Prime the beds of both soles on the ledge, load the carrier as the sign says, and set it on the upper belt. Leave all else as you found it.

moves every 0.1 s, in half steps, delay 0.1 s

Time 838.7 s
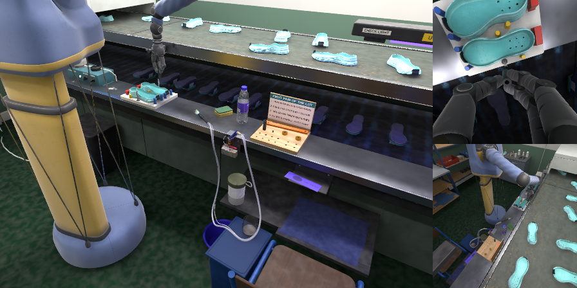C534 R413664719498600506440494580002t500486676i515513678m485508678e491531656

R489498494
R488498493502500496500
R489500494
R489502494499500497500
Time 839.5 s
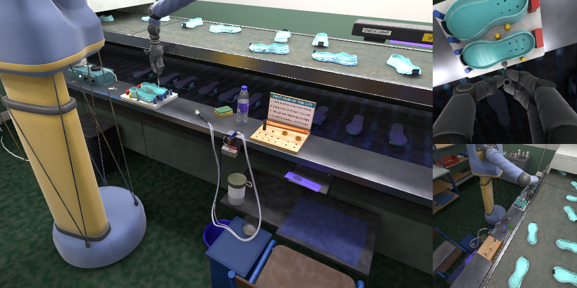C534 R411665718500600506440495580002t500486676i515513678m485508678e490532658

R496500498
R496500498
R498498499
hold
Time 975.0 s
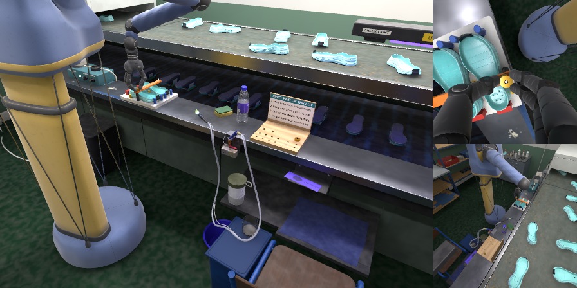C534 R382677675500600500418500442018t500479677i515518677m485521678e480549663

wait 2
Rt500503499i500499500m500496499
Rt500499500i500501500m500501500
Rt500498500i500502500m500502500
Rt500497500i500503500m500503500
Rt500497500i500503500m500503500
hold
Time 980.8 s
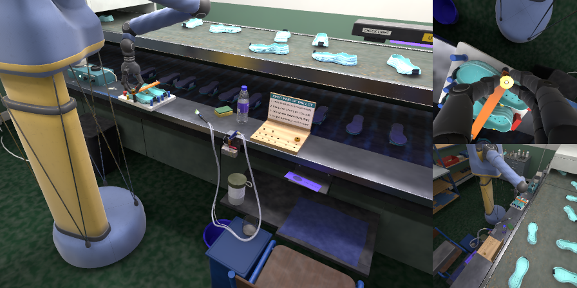C534 R379679670499600499402499517014t500481676i515517678m485518678e480558660

hold
hold
Rt500523490i500482493m500481493
Rt500508497i500494498m500493498
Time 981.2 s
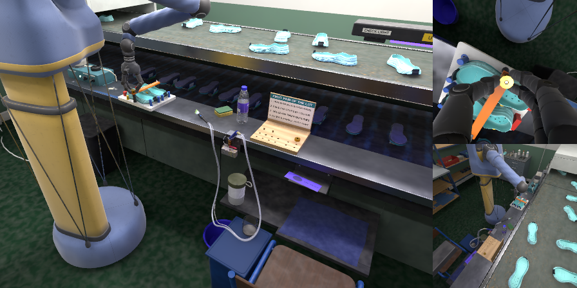C534 R378679669499600499402499517014t500481676i515517678m485518678e480558660

Rt500499500i500501500m500501500
Rt500498500i500502500m500502500
Rt500497500i500503500m500503500
R496498498t500497500i500504500m500504500
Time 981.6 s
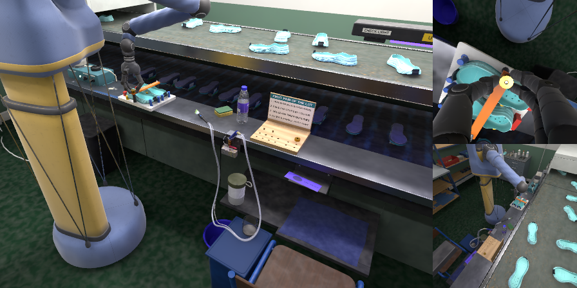C534 R378679669499600499402499518019t500478677i515520678m485520678e480558660

Rt500493500i500508500m500507500
hold
Rt500496500i500504500m500503500
Rt500499500
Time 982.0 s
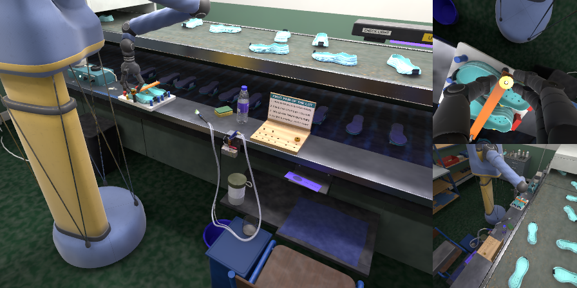C534 R378679669499600499402499518032t500472677i515527678m485527678e480558660

R498496499
R499484497
R505470496
R526458485e532464479
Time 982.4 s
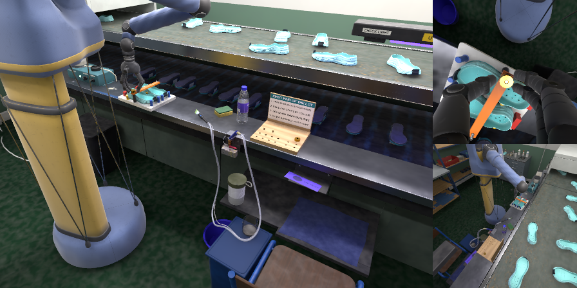C534 R379677669499600499402499518033t500471677i515527678m485527678e480557660

R555456470501498498500e555450457
R585472457500496500500e579444422
R604490447500496500500e593456387
R611500442500496500500e595468363
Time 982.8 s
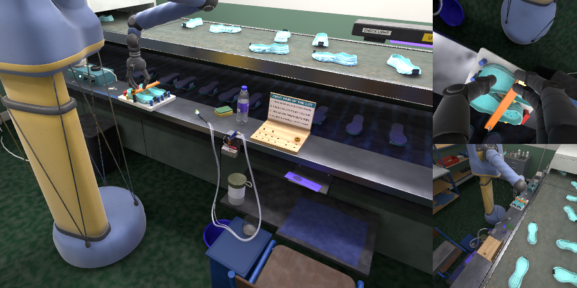C534 R392670662499600499401499516033t500471677i515527678m485527678e490548652

R612502445500496500500e587470352
R608502447500496500500e576470348
R606502448501496498500e567466347
R606502446501496498500e559464341
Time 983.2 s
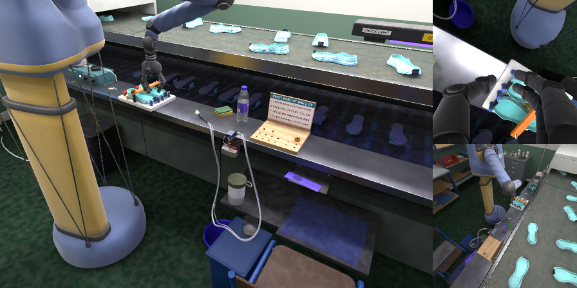C534 R416671650499600499401499513033t500471677i515527678m485527678e508541623

R609500445500496500500e546460339
R612502445500496500500
R612502445501496498500
R613502443501496498500
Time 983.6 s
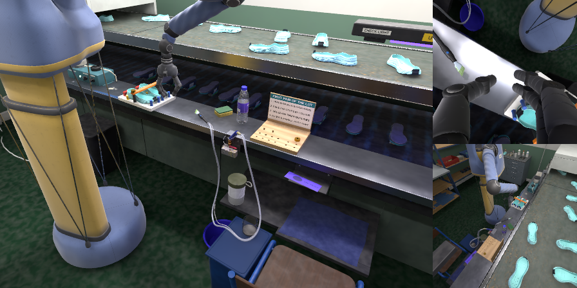C534 R440672639499600500400499510033t500471677i515527678m485527678e518534590

R616500442501496498500
R618502441501496498500
R619502439501496498500
R617502436500496500500
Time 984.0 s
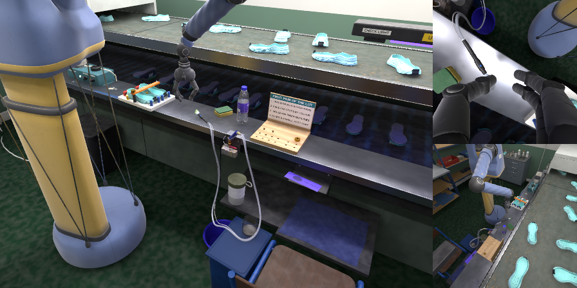C534 R465673626500600500400500507033t500471677i515527678m485527678e519527558

R616502433500496500500
R614504432501496498500
R613504429499496497500
R613504429499496497500
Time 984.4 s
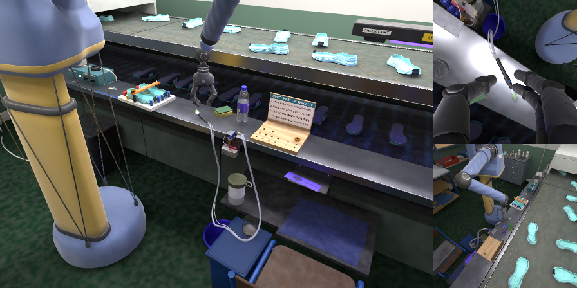C534 R490674611499600500400499503033t500471677i515527678m485527678e515520533

R612504428501494498500
R612504428
R612504427501496498500
R613504429501496498500
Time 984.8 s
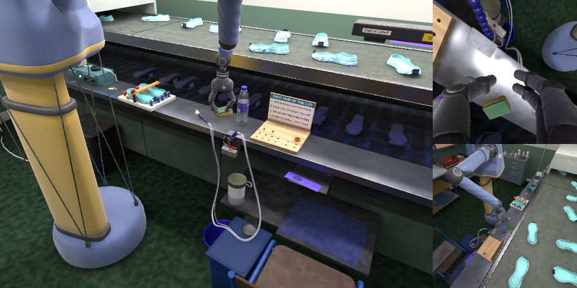C534 R514675596499600500400499500033t500471677i515527678m485527678e510514519

R612504427499496497500
R612504428499496497500
R612504428501496498500
R614504428501496498500
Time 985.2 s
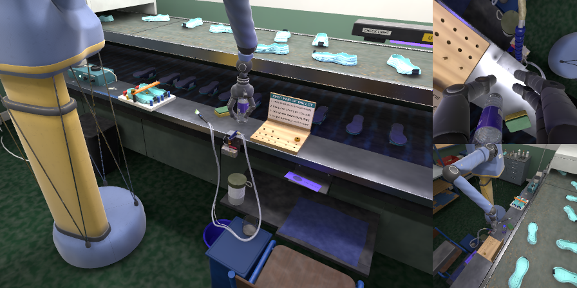C534 R539677580499600500400499497033t500471677i515527678m485527678e508511514

R612504427499496497500
R614502432499496497500
R617502439501494498500
R622504448
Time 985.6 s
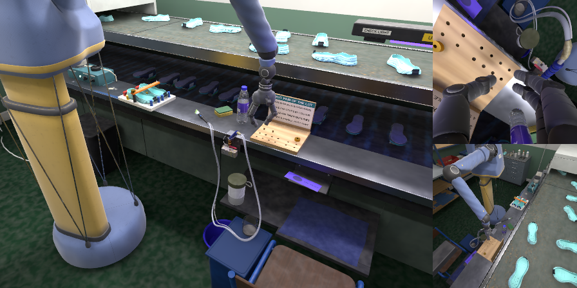C534 R563678565499600500400499494033t500471677i515527678m485527678e508510515

R625506458499496497500
R625508470499496497500
R621510482499496497500
R608512490499496497500e527564601
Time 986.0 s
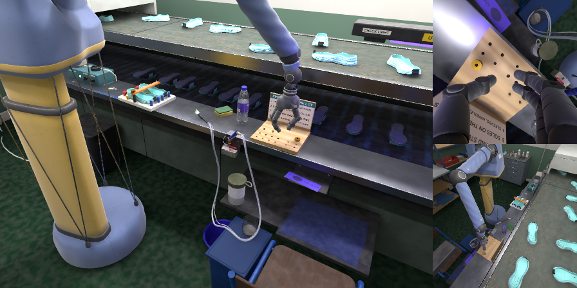C534 R590680557499600501400499490033t500471677i515527678m485527678e512516526

R583518495e520558602
R564520500500498496500e518554596
R538522500e513548577
R509518500e504536543
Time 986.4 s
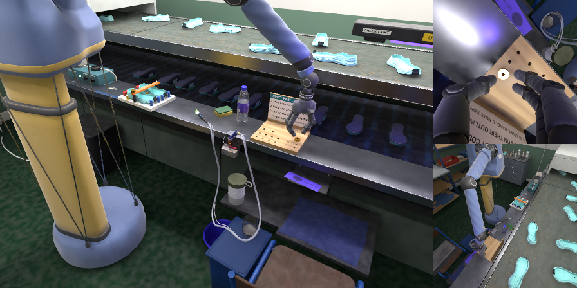C534 R607685555499600501401499488033t500471677i515527678m485527678e517526542

hold
R495500497499500497500
hold
R496496500
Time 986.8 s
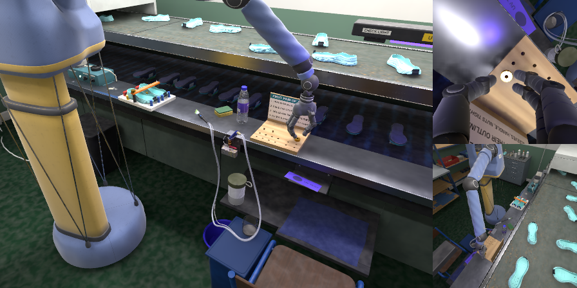C534 R607687555500600500401500488033t500471677i515527678m485527678e517528545

hold
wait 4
R496492500
hold
R496492500
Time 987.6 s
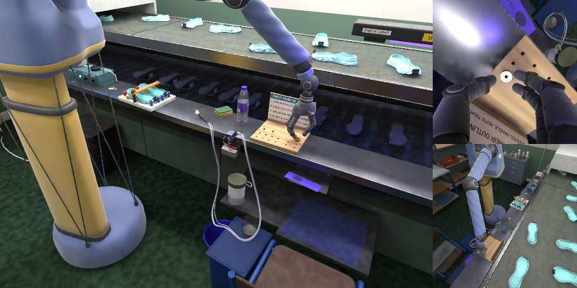C534 R607687556500600500401500488033t500471677i515527678m485527678e517528545

hold
hold
R496502500
R495512502
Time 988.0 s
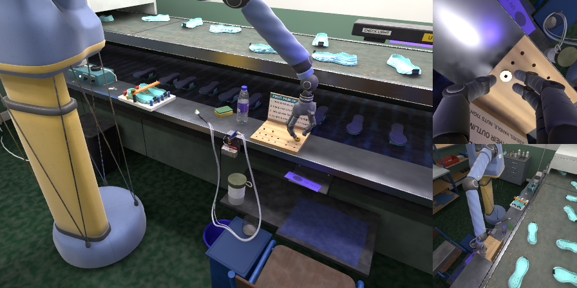C534 R607687556500600500401500488033t500471677i515527678m485527678e517528545

R495522502
R496526500500500500500
R496520500
R496510500
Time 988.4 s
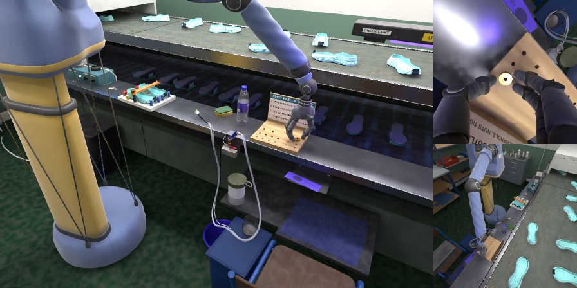C534 R607693556500600500401500488033t500471677i515527678m485527678e517532548

hold
hold
hold
hold
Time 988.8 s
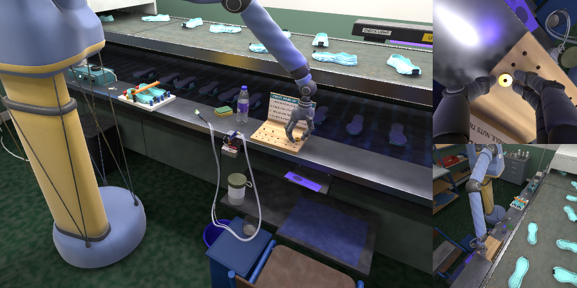C534 R607694556500600500401500488033t500471677i515527678m485527678e517533549

hold
Rt500505500i500495500m500495500
hold
Rt500500501i500495500m500495500
Rt500498500i500495500m500495500
Ri500495500m500495500
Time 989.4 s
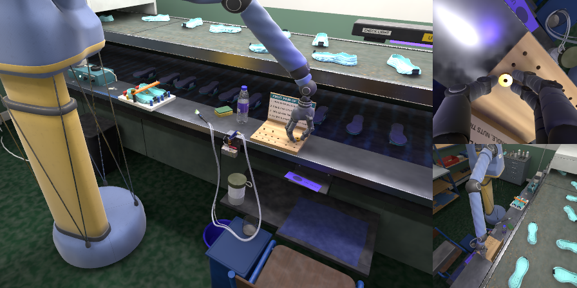C534 R607694556500600500401500488025t500474677i515522678m485522678e517533549

Ri500495500m500495500
Ri500495500m500495500
Ri500495500m500495500
Ri500495500m500495500
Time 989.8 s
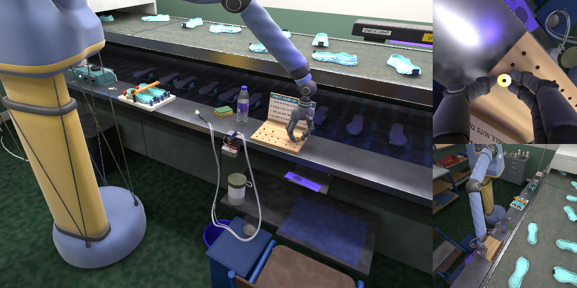C534 R607694556500600500401500488022t500473676i515517678m485516678e517533549

Ri500498500m500494500
Rt500503499i500499499m500499499
Rt500507498i500497498m500498498
Rt500509498i500495498m500497498
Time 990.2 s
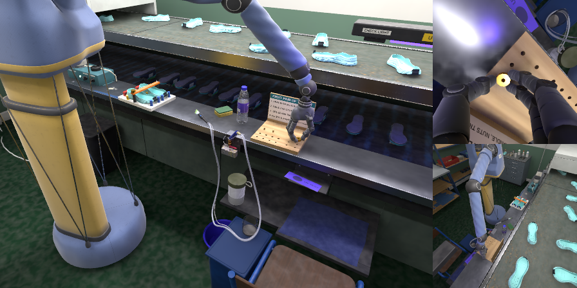C534 R607694556500600500401500488020t500472676i515515678m485514678e517533550

Rt500508498m500496498
R496488500
R496476500i500494498m500495498
R480462503500494500500e499490481
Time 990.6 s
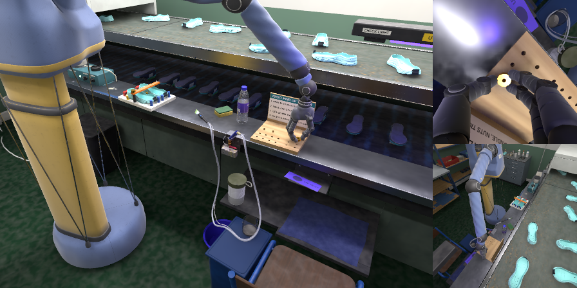C534 R607693556500600500401500488018t500474676i515516678m485513677e517533549

R455452512500484500500e493472453
R423454520500472500500e490456438
R394466527500460500500
R376480535502454501500
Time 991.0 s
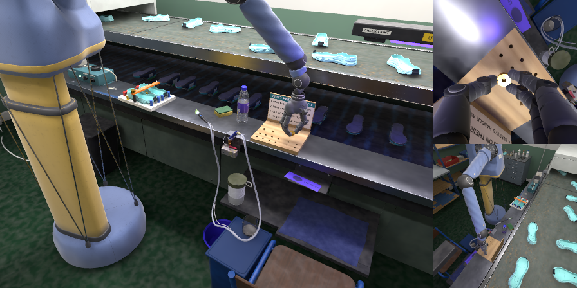C534 R596685559501600500404501473017t500474676i515515678m485513677e515523537

R369486536501452503500
R369486536501452503500
R372486535501452503500
R370486534501450503500
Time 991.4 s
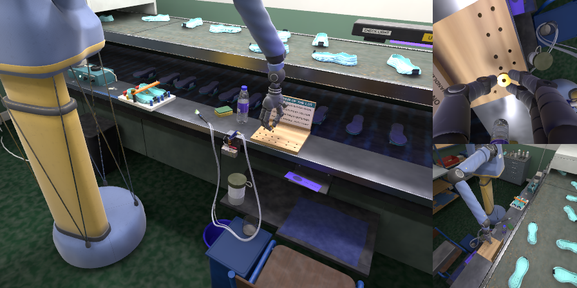C534 R569682567501600500419501442017t500474676i515515678m485513677e511514522

R370488534501452503500e491488475
R369486536501452503500e491492479
R371486537502452501500e494494485
R371486537502452501500e497498496
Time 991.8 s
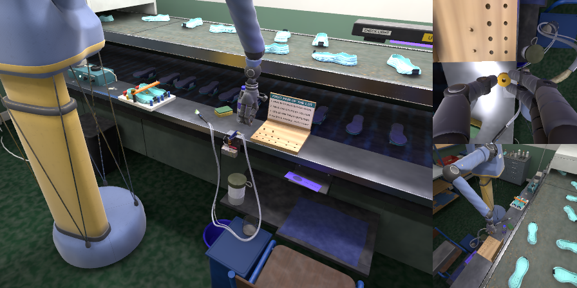C534 R542680575501600500445500417017t500474676i515515678m485513677e508510514

R374486543501452503500e501500503
R375490546499452502500
R379488555499452502500
R380488558501452503500
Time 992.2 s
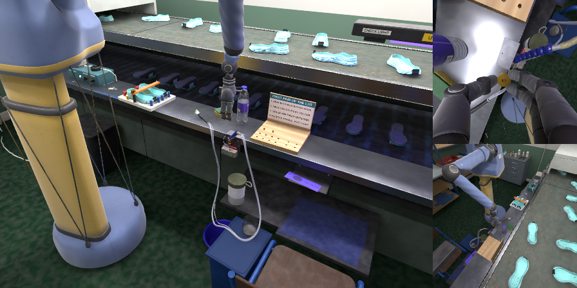C534 R516678585501600500477500403017t500474676i515515678m485513677e508509514

R383488561501452503500m500496499
R383488564500452500500
R385486570500452500500
R388488569501454503500
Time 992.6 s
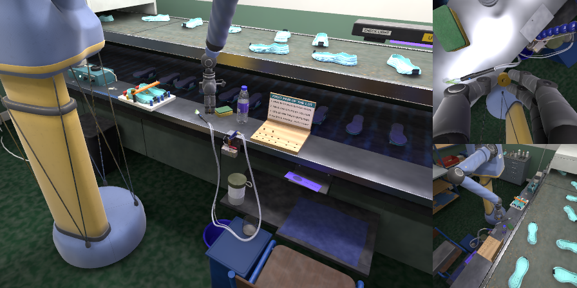C534 R492676599501600500513500401018t500474676i515515678m485513678e511513522

R390488572501452503500
R392488573500452500500
R394488579500452500500e521550600
R396488582500452500500e519548612
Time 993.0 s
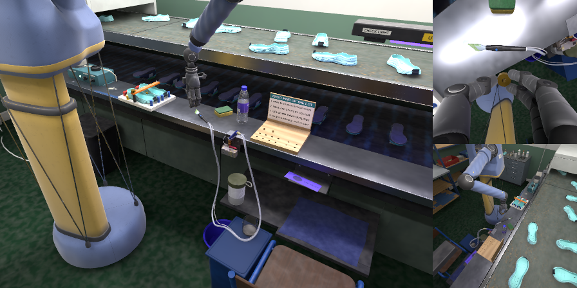C534 R470674614500600500546500411017t500474676i515515678m485513678e516523538

R400486589500452500500
R404488589500452500500
R408488594500452500500
R414488599500452500500e492542641
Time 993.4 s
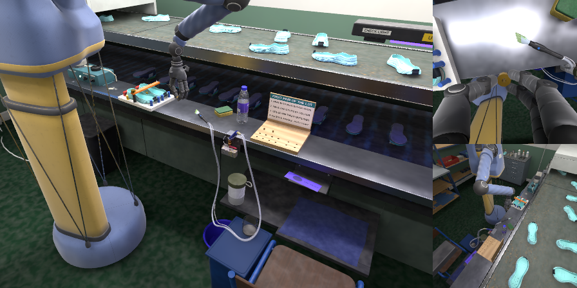C534 R450672634500600500574500433017t500474676i515515678m485513678e519534564

R420488602500452500500e484534644
R423488604500452500500e477528640
R426488608500452500500
R431488610500452500500
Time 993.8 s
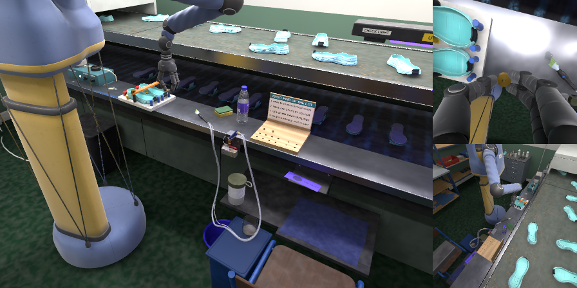C534 R433670656500600500593500463017t500474676i515515678m485513678e515542596

R435490612500452500500
R436490613500452500500
R440490615503454499500e450502614
R443492613503454499500e449486611
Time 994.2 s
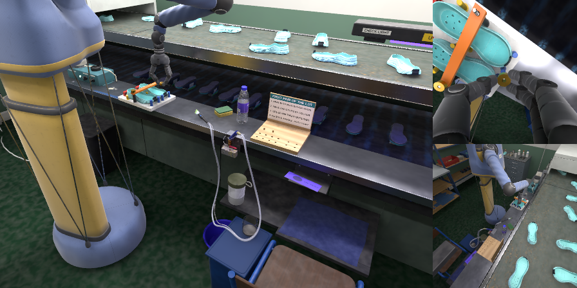C534 R420669681500600499600500498017t500474676i515515678m485513678e506546624

R448492604502458501500e448482599
R457496588500464500500
R466502568501472498500
R476508544503480499500
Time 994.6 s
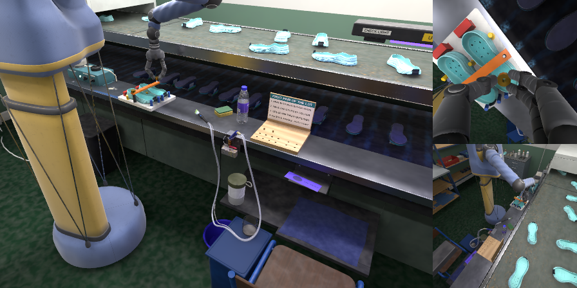C534 R410669702500600499596500526017t500474676i515515678m485513678e495544647

R489514521
R495514504502498501500
hold
hold
